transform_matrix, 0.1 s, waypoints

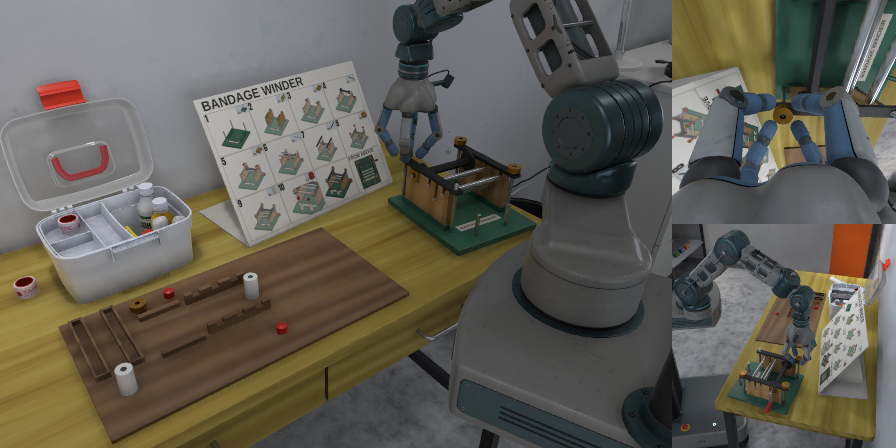R 472 -392 134, 0 1 -100, -30 95 1, 35, tips 0 -27 157, 27 0 157, 0 27 157, -27 0 157. Base. Camera 32 637 624, 44 -73 -52, -86 -52 0
matrix: -0.954 -0.300 -0.002 0.472 -0.300 0.954 0.007 -0.392 0.000 0.007 -1.000 0.134; gripper: 0.035; thumb: 0.000 -0.027 0.157; index: 0.027 0.000 0.157; middle: 0.000 0.027 0.157; ring: -0.027 0.000 0.157
base: 0.000 0.000 0.000

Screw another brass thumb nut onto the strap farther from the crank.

matrix: -0.955 -0.298 -0.001 0.472 -0.298 0.955 0.006 -0.392 -0.001 0.006 -1.000 0.134; gripper: 0.031; thumb: 0.000 -0.023 0.157; index: 0.024 0.000 0.157; middle: 0.000 0.024 0.157; ring: -0.023 0.000 0.157
base: 0.001 0.000 0.000
